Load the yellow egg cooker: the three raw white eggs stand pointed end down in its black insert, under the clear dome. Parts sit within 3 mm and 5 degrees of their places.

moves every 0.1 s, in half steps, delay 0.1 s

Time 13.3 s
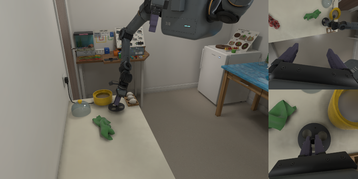C526 R463675546462592491478500598016e482566621 L519534473485597518509484598094e584467409

R483430517500510500500
R473436527502520499500
R460450543502530499500
R446464557500538500500
R436482571500546500500
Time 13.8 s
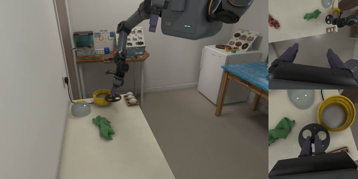C526 R454659556461592500500500600015e479555628 L519534473485597518509484598094e584467409

R429498577502552499500
R432508574502550499500
R440514565500544500500
R454516551501536502500
R468516537501526502500
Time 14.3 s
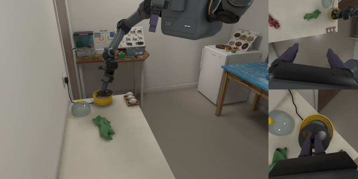C526 R437661575465592516542500591015e479555628 L519534473485597518509484598094e584467409

R482512520500514500500
R492508509500506500500
R495504504
hold
R500500500
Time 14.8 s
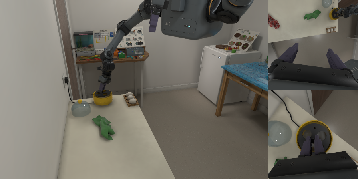C526 R434663578466592519548500588015e480556627 L519534473485597518509484598094e584467409

hold
R500500500500502500500
R500500500502506499500
R500500500503508500500
R499500498
R500502500500502500500
R498510501
